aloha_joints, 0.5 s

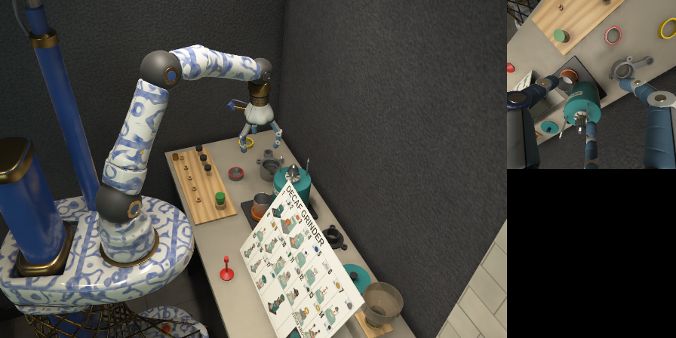R joints -55 30 -19 87 10 65 -5, 437 332 1053, 1 -1 -100, 78 63 0, 99, tips 0 -62 147, 48 27 147, -48 28 147. Torso joints 576. Base. Camera 330 -799 1957, 6 74 -67, 100 -6 2
[-0.962, 0.526, -0.332, 1.517, 0.166, 1.126, -0.082, 0.70, 0.000, -0.062, 0.147, 0.048, 0.027, 0.147, -0.048, 0.028, 0.147, 0.576, 0.000, 0.000, 0.000]

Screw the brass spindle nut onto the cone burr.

[-1.108, 0.510, -0.183, 1.636, 0.096, 1.006, -0.215, 0.44, 0.000, -0.046, 0.147, 0.029, 0.016, 0.147, -0.029, 0.017, 0.147, 0.576, 0.000, 0.000, 0.000]
